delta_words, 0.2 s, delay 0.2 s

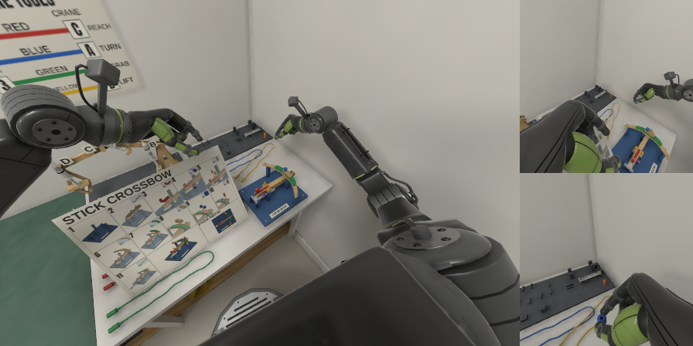R 75 429 587, -61 79 10, 15 -1 99, 3, tips 15 33 124, 16 58 126, 7 45 63, -10 43 56, -22 42 51. L -152 262 323, 66 75 4, 7 -1 -100, 19, tips 15 -23 124, 15 -71 126, 6 -43 74, -10 -40 66, -21 -39 60. Base. Head -24 49. Camera 626, 0 75 66, 100 0 0

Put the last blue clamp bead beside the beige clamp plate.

R down 1 away 1 tipaway 0 close 3t501509497i502491497m500500500r500500500l500500500 L away 1 tipaway 0t501500500i500500500m500500500r500500500l499500499 B498506483
